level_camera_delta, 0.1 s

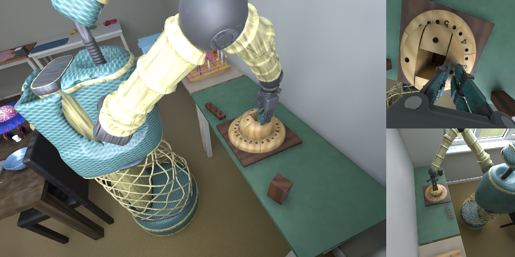R 239 646 652, 1 100 1, 35 1 -94, 13. Base. Camera 803, -11 71 70, 99 15 0

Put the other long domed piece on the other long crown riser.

R500512498499500500501 B500500500
